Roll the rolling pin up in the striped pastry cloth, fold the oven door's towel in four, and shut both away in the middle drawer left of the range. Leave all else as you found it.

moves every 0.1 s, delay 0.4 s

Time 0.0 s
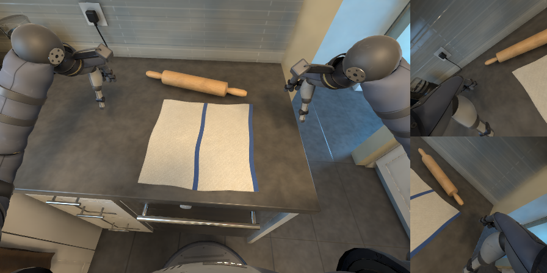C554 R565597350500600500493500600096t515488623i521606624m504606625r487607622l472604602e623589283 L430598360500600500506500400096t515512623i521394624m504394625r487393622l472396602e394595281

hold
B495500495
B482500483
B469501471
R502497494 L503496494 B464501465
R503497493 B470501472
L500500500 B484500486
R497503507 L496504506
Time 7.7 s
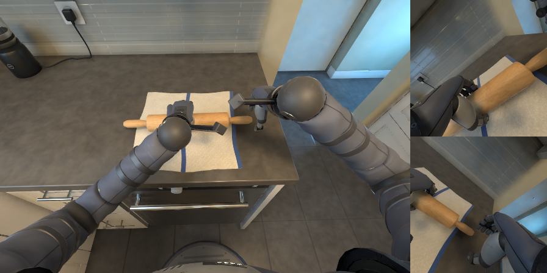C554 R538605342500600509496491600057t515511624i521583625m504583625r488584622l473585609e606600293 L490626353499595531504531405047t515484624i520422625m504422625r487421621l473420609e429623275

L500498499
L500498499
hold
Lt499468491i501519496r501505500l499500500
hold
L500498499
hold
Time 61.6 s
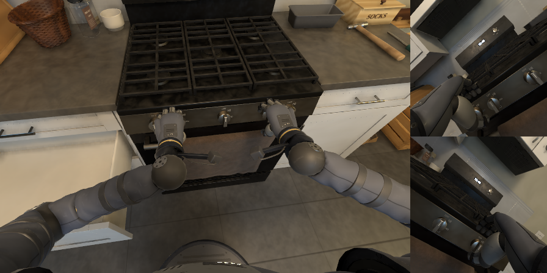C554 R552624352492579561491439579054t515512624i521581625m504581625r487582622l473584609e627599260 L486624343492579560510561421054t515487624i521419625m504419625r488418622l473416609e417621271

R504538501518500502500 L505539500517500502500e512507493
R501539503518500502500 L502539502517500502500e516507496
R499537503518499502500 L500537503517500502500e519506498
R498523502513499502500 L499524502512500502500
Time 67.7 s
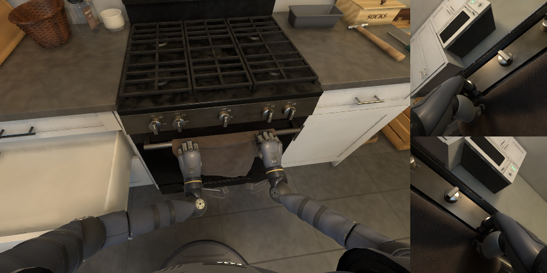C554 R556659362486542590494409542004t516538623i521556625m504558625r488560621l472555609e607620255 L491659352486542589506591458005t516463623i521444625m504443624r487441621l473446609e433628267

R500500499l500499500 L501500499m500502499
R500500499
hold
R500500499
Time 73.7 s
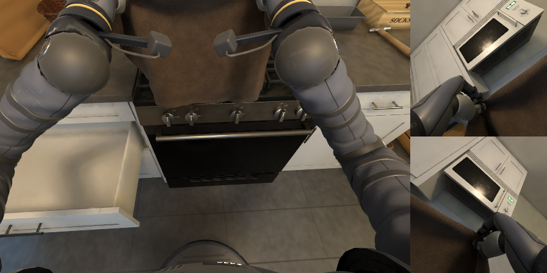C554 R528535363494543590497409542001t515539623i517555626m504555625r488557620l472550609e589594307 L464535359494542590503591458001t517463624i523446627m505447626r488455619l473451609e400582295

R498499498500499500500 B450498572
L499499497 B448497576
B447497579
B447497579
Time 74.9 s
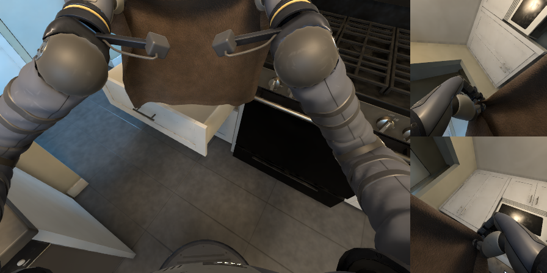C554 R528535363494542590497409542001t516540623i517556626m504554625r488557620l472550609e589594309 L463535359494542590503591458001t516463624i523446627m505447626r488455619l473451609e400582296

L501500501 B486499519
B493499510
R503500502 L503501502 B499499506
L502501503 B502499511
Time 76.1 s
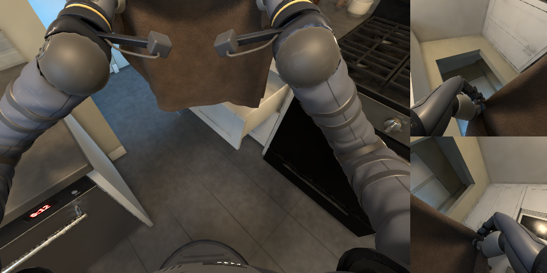C554 R528535363494542590497409542000t516540623i517556626m504554625r488557620l472550609e589594308 L464535359494542590503591458001t516463624i523447627m505447626r488455619l473451609e400582296

B516501579
B517501582
B517501585
R500500500 B518501588
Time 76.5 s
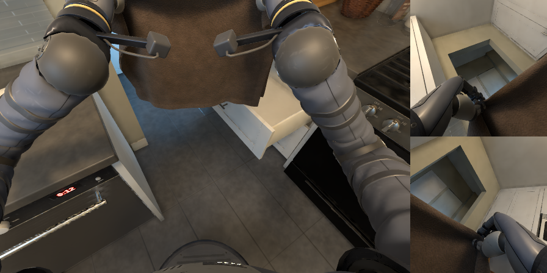C554 R528535363494543590497409542000t516540623i517556626m504554625r488557620l472550609e589594308 L464535359494542590502591458001t516462624i523447627m505446626r488455619l473451609e399582295

L499499499 B518501588
B518501587
B518501585
B517501583
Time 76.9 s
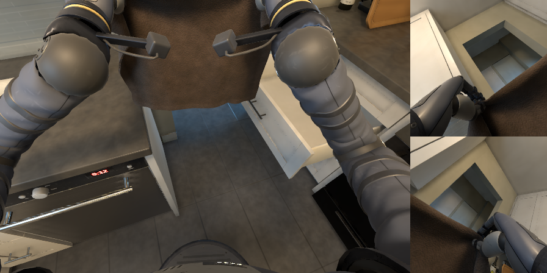C554 R528535363494543590497409542000t516540623i517556626m504554624r488557620l472550609e589594308 L464535359494542590502591458001t516462624i523447627m505446626r488455619l473451609e399582295

B516501579
B515501573
B514501567
B513501561
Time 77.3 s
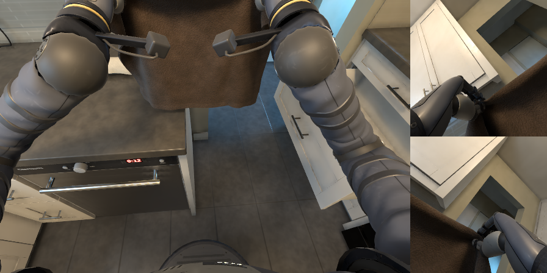C554 R528535363494543590497410542000t516540623i517556626m504554624r488557620l472550609e589594308 L463535359494542590502591458001t515462624i523447627m505446626r488454620l473451609e399582295

B511501553
R501499499 L501500499r501501500 B509501544
B508501535
R502499498 L502499499 B506500525
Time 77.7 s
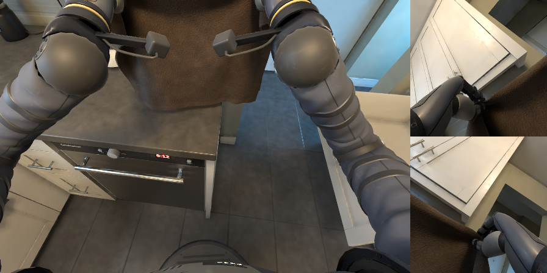C554 R528535363494543590497410542000t517540623i517556626m504554624r488557620l472550609e589594308 L463535359494542590503591458001t515462624i523447627m505446626r488454620l473451609e399582295

B504500515
R503500499 L502499500 B502500506
hold
hold
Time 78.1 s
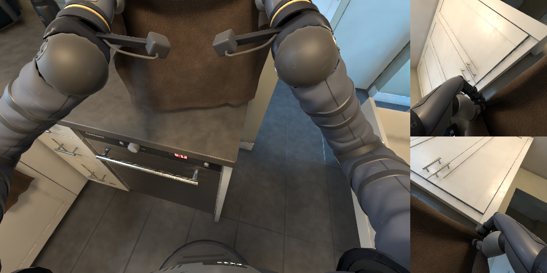C554 R528535363494542590497409542000t517540623i517556626m504554624r488557620l472550609e590594308 L464535359494542590503591458001t515462624i523447627m505446626r488454620l473451609e400582295

hold
hold
hold
B500500500
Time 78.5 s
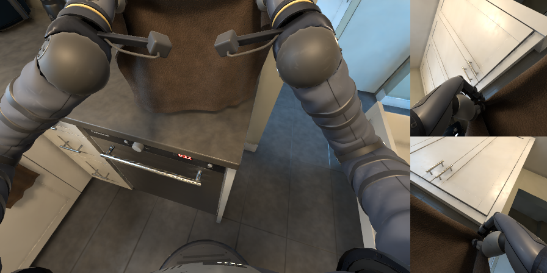C554 R529535363494542590497409542000t517540623i517556626m504554624r488557620l472550609e590594308 L464535359494542590502591458001t515462624i523447627m505446626r488454620l473451609e400582296

hold
hold
hold
hold
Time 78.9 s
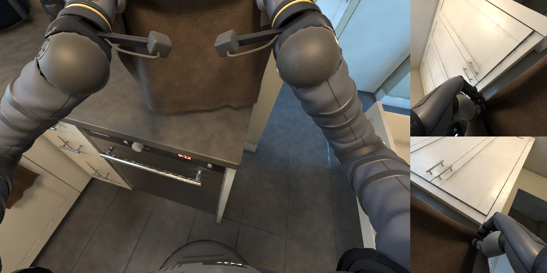C554 R529535363494543590497409542000t517540623i517556626m504554624r488557620l472550609e590594308 L464535359494542590503591458001t515462624i523447627m505446626r488454620l473451609e400582296

hold
hold
hold
hold
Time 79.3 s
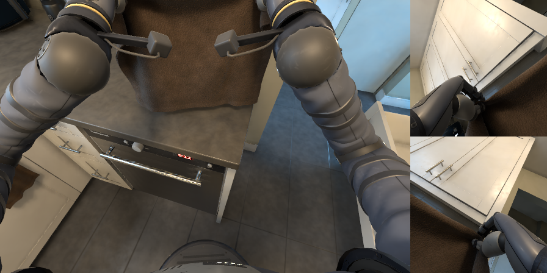C554 R529535363494543590497409542000t517540623i517556626m504554624r488557620l472550609e590594308 L464535359494542590503591458001t515462624i523447627m505446626r488454620l473451609e400582296

hold
hold
hold
hold
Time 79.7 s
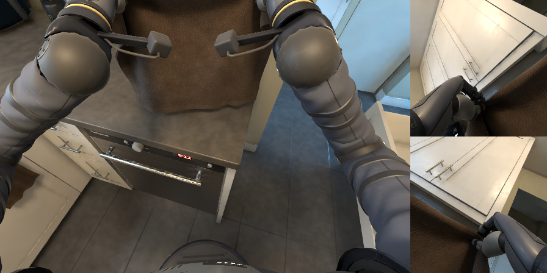C554 R529535363494542590497409542000t517540623i517556626m504554624r488557620l472550609e590594308 L464535359494542590503591458001t515462624i523447627m505446626r488454620l473451609e400582296

hold
hold
hold
hold
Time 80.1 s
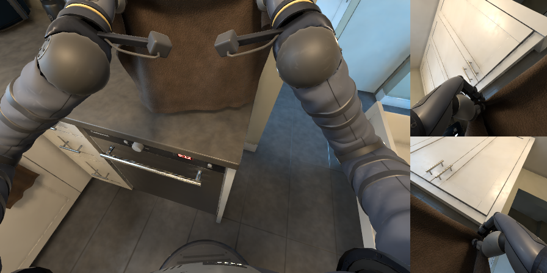C554 R529535363494542590497409542000t517540623i517556626m504554624r488557620l472550609e590594308 L464535359494542590503591458001t515462624i523447627m505446626r488454620l473451609e400582296

hold
hold
hold
hold
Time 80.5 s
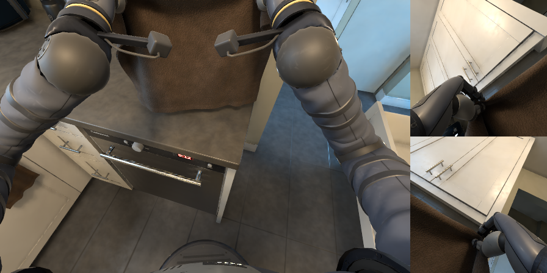C554 R529535363494542590497409542000t517540623i517556626m504554624r488557620l472550609e590594308 L464535359494542590503591458001t515462624i523447627m505446626r488454620l473451609e400582296

hold
R499501513499500500500 L500501522499504500500
R499502526498499500500 L499503544498508500500
R498504533498499500500 L498504554498509500500e495496498
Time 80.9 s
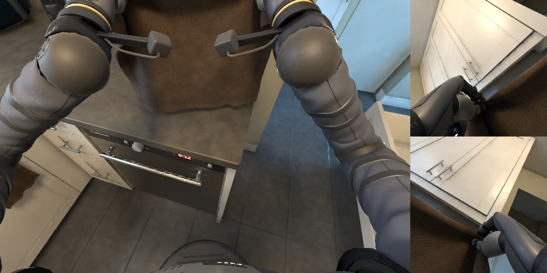C554 R529535363494542590497409542000t517540623i517556626m504554624r488557620l472550609e590594308 L464535359494542590503591458001t515462624i523447627m505446626r488454620l473451609e400582296

R498504533498499500500 L498504554498510500500
R498503531498499500500 L498503553498510500500
R499502529498499500500 L499502552498510500500
R498503528498499500500e498493505 L499503549498509500500
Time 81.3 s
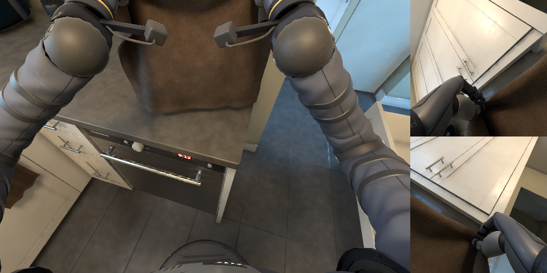C554 R528536372493545589496411544000t517540623i517556626m504554624r488557620l472550609e589594308 L464536374502545590498590455001t515462624i523447627m505446626r488454620l473451609e399581295

R498506527497499500500 L498505546498509500500
R498509521497499500500 L498508538497508500500
R497511513497499500500 L498510528497506500500e502486506
R496513505496500500500 L497513516497505501500
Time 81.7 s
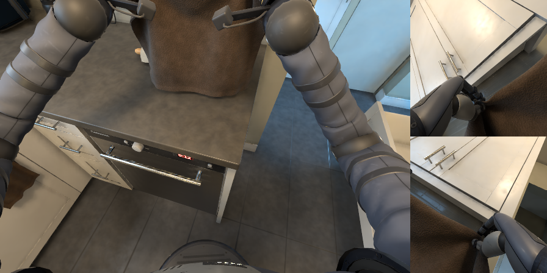C554 R527538385492548588495412547000t517540623i517556626m504554624r488557620l472550609e587592310 L464538396514548587492588453001t515462624i523447626m505446626r488454620l473451609e401578298

R496515497495500500500 L495515506496503501500
R494519489495500500500 L494519494494502501500
R493522483494500499500 L493522485494501502500
R493524477493500499500 L493524478493500502500
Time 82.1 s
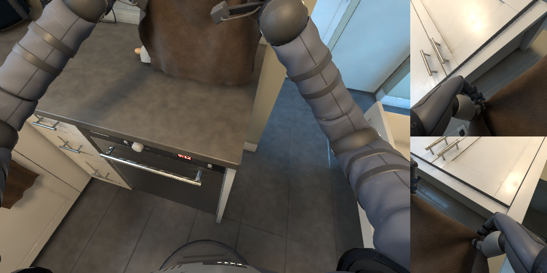C554 R525543392492552585495415552000t517540623i517556626m504553624r488557620l472550609e586592311 L463543409522552582486585450001t515462624i523447626m505446626r488454620l473451609e401572300

R492524474492500499500 L492525475492500502500
R492526473491500500500e500509494 L492526473492500503500
R491527472491500499500 L492527472491500503500
R491528472490500499500 L492528472491501503500
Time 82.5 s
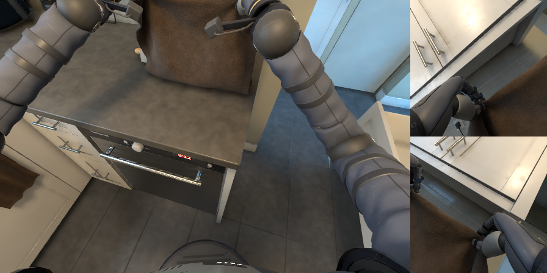C554 R523553385492560580494420560000t517540623i517556626m504553624r488557620l472550609e585596308 L460553403522560577484580442001t515463624i523447626m505446626r488454620l473451609e396573296

R491529472490500499500 L491529472491501503500
R491530472490500499500 L491530472490500503500
R491530472490500499500 L492530472490500503500e484496481
R491530472489500499500 L492530472490500503500
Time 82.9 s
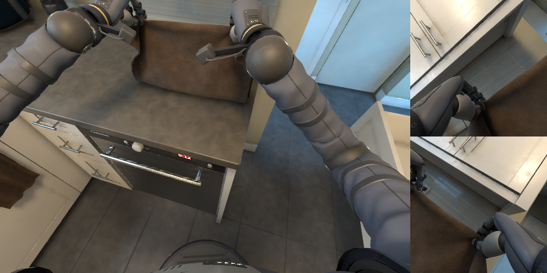C554 R519565373493570571493429570000t517539623i517556626m504553624r488557620l472550609e584601305 L457565391520570569480572433001t515463624i523447626m505447626r488454620l473451609e388575288

R492530472489500499500 L492530472490500503500
R491531472490500499500 L492531472490500503500
R491530472490500499500e494512490 L491530473490500503500
R491530472490500499500e494511490 L492530473490500503500
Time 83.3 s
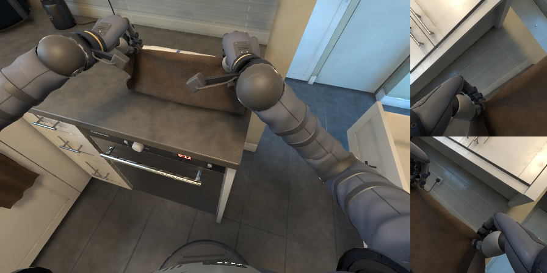C554 R516578360494580560492440579000t517539623i517555626m504553624r488557620l472550609e582607301 L453578379517580558478560423001t515463624i523447626m505447626r488454620l473451609e381574279

R491530473490500499500e493512489 L492530472490500503500
R491531473490500499500 L492531472490500503500
R491530473490500499500 L491530473490500503500
R491528473490500499500 L492528474491500503500
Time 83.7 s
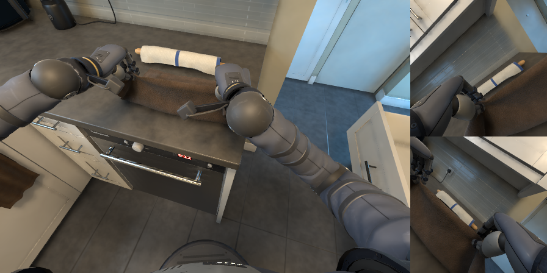C554 R512592348495588548491452587000t517539623i517555626m504553624r488557620l472550609e579613297 L449592366513588546476548416001t515463624i523447626m505447626r488454620l473451609e377574271

R492526474491500499500 L493526474492501503500
R492524475491500500500 L493524475492501502500
R492522476492500500500 L492522477492500502500
R493517479493500499500e494507492 L493517479493500502500
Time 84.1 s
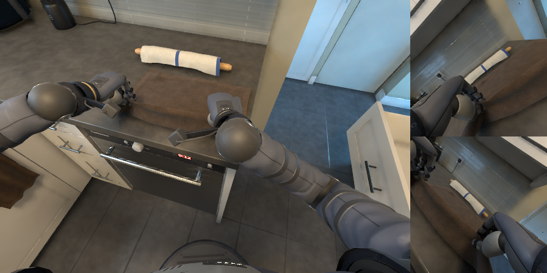C554 R508606335497594534491466593000t517539623i517555626m504553624r488557620l472550609e575619290 L446606354509594533474534410001t515463624i523447626m505447626r488454620l473451609e373573263

R495512482495500499500 L495512481495500502500
R497506489 L497506489497500501500t504466484
R499502496498500500500
hold
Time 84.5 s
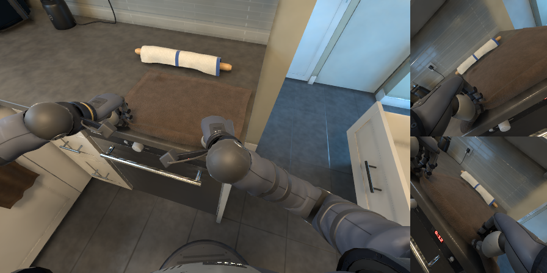C554 R505615325498597523491476597000t517539623i517555626m504553624r488557620l472550609e572623285 L443615343507597523473524407001t515463624i523448626m505447626r488454620l473451609e371572257

hold
L500500500
hold
hold
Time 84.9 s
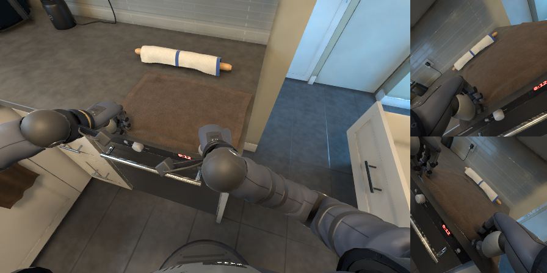C554 R504617322498598520490480597000t517539623i517555625m504553624r488557620l472550609e571624284 L442617340506598520473521406001t515463625i523448626m505447626r488454620l473451609e370571255

R500499501
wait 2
R500500500
hold
R500500499t502526488i503483493m500495498l500502500 L500500499t503470486i497517492m500509495r500499500l499498500
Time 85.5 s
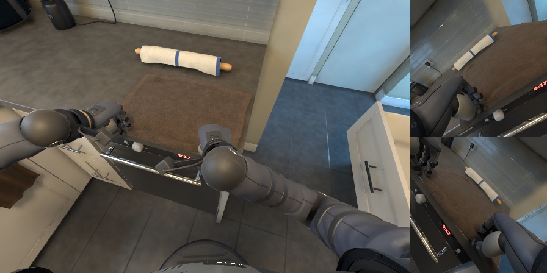C554 R504617322498598520490480597000t517539623i517555625m504553624r488557620l472550609e571624284 L442617340506598520473521406001t515463625i523448626m505447626r488454620l473451609e370571256

R500500498t500511495i503493497m500503500r500504501l498508501 L499500498t502485494i498505497m499500498r499492501l499493501
R499500497t498494500i503507499m500511501r500509501l499516501 L499500497t501504499i500490500m499489499r499480502l499483501
R499500496t497487501i502512500m500513501r500510501l501517500 L499500496t501511500i502487500m500487500r500484501l500482500
R498500495t496489502i502507500m500508501r500503501l501506499 L499500495t501506501i501494499m500495500r500493500l501492499
R498500495t498486501i501512500m500510500r500508501l500510499 L498499493t500511501i500490499m500492500r500491500l501493499
R498500495501500500500t500483500i500516500m500514500r500511500l500513500 L498498492t500515500i500485499m500486500r500487500l500487500
R497499496t500484500i500516500m500515500r500511500l500517500 L497496491t500518500i500482500m500486500r500481500l500485500
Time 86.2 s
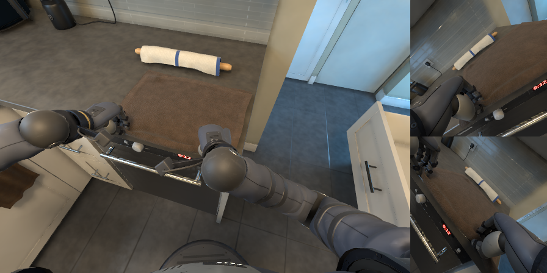C554 R504617321498598520490480597007t517537623i520559625m504560624r488564621l471562610e571624284 L442617339506598520473521406008t515464623i521441626m504440625r487441622l471439610e370570254

R497497499501500500500m500511500r500511500l501511500 L498492490501500500500m500488500r500488500l501489500
R497493502502499500500 L498488491502499499500r500493500l500493500
R498488506502498500500 L498486495502498499500
R499484511502497501500 L499486501502497500500
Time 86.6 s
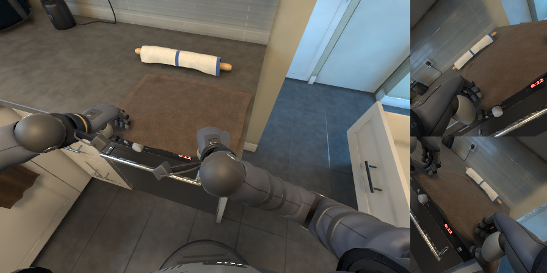C554 R503617319498598521490479597043t515518624i521577625m504575625r488575622l472577610e570624283 L441616336506598520473521406039t515480625i521425625m504426625r488427622l472425610e369568251

R501482515503496501500 L502486508503495500500
R503480518503494500500 L505486513503492499500
R504481525502492500500 L506488513502490499500
R504486535501490500500 L507491512501488500500e509511526
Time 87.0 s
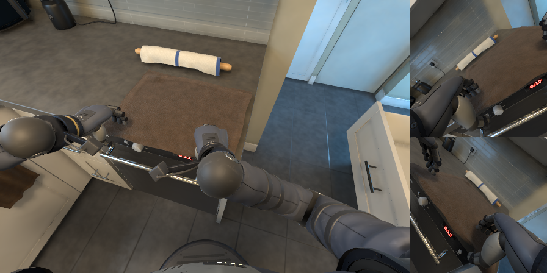C554 R502613321497597523488477597057t515511625i521583625m504583625r488583622l472585609e568623287 L440611333506597523475524406057t515489625i521417625m504418625r488417622l472415610e368566249

R504491544501489500500 L508494511501486500500
R505494551501488501500e521485512 L509495509500485500500
R503496553500488501500e519483513 L511496506500484500500
R501497552500488501500 L514497503500484500500
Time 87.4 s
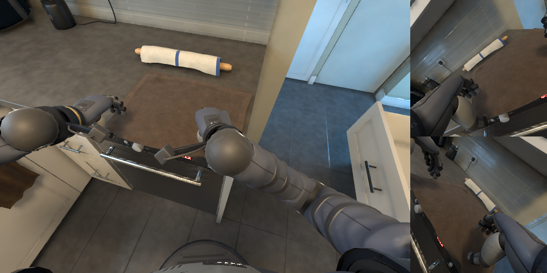C554 R503605331494596526479473594057t515511625i521583625m504583625r488583622l472585609e571618292 L442606338504596527487527405057t515489625i521417625m504417625r488417622l472415610e370570257

R498498551500488500500 L517498499500483500500
R494500548500489500500 L519498496500483499500
R492501543500490500500 L521498492499484498500
R490501535500492500500 L522498489499486498500
